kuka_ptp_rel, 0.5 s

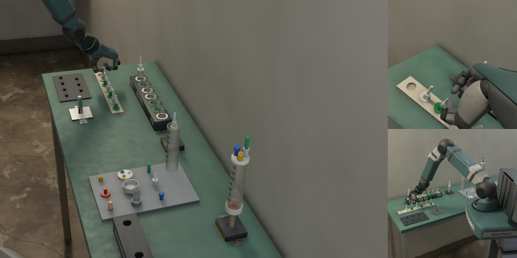R joints 49 54 98 -11 16, 481 -449 63, 15 8 -98, 47 -88 0, 6, tips 18 31 107, 18 62 108, 7 43 74. Torso joints 771. Base. Camera -1209 -820 980, 83 2 -56, 6 -100 6

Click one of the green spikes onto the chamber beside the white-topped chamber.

PTP_REL {A1 -0.06, A2 2.21, A3 -0.95, A4 -1.25, A5 0.05}
GRIP(6.8)
